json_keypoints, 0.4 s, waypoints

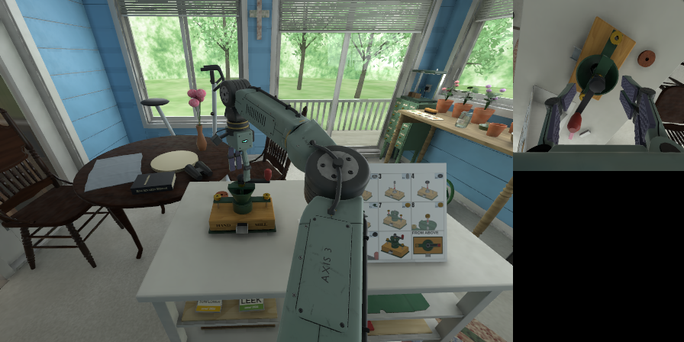R 819 130 216, 1 -1 -100, 80 59 0, 74. Base. Camera 246 10 551, 86 10 -50, 12 -99 0
{"arm": {"points": [817.4, 131.6, 336.0, 780.9, 102.1, 216.0, 856.4, 157.7, 216.0]}, "base": [0.0, 0.0, 0.000]}

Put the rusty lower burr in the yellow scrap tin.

{"arm": {"points": [856.3, 196.1, 338.2, 836.8, 148.2, 220.2, 906.0, 211.4, 220.3]}}
